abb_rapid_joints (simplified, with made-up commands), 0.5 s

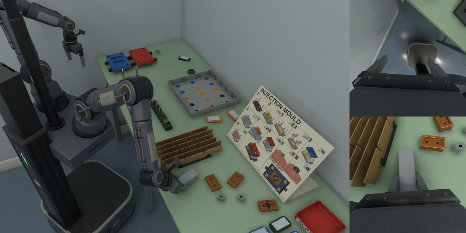R joints 89 35 -21 98 75 61 -146, 100 -647 16, 64 -16 -75, -25 -97 0, 40. L joints 11 5 10 124 -26 54 14, 330 259 161, 0 0 -100, 0 -100 0, 110. Torso joints 503. Base. Camera -502 -1065 1058, 59 44 -67, 60 -80 0
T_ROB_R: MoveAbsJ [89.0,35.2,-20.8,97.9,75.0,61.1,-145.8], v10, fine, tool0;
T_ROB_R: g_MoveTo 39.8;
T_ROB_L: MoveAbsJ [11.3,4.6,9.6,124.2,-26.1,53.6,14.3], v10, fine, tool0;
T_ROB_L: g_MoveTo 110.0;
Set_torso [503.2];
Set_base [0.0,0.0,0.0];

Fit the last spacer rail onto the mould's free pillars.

T_ROB_R: MoveAbsJ [88.2,30.9,-21.9,98.6,72.0,62.4,-142.1], v40, fine, tool0;
T_ROB_R: g_MoveTo 0.6;
Set_base [-0.1,0.0,0.0];
